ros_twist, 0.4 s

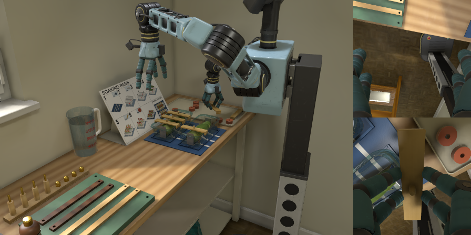R 350 -285 134, -1 -1 -100, -69 -72 1, 21, tips 18 -19 130, 19 19 131, -19 19 131, -19 -19 130. L 385 339 465, 0 0 -100, 0 -100 0, 112, tips 19 66 131, 19 -66 131, -19 -66 131, -19 66 131. Base. Camera -126 1341 824, 35 -84 -41, -92 -38 -2

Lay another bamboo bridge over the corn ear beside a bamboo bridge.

right_twist: {linear: {x: 0.027, y: 0.158, z: -0.002}, angular: {x: 0.00, y: 0.00, z: 0.72}}
right_gripper: {position: 0.007}
right_thumb: {thumb_x: 0.000, thumb_y: 0.000, thumb_z: 0.000}
right_index: {index_x: 0.000, index_y: 0.000, index_z: 0.000}
right_middle: {middle_x: 0.000, middle_y: 0.000, middle_z: 0.000}
right_ring: {ring_x: 0.000, ring_y: 0.000, ring_z: 0.000}
left_twist: {linear: {x: 0.000, y: 0.000, z: 0.000}, angular: {x: 0.00, y: 0.00, z: 0.00}}
left_gripper: {position: 0.112}
left_thumb: {thumb_x: 0.000, thumb_y: 0.000, thumb_z: 0.000}
left_index: {index_x: 0.000, index_y: 0.000, index_z: 0.000}
left_middle: {middle_x: 0.000, middle_y: 0.000, middle_z: 0.000}
left_ring: {ring_x: 0.000, ring_y: 0.000, ring_z: 0.000}
cmd_vel: {linear: {x: 0.000, y: 0.000}, angular: {z: 0.000}}
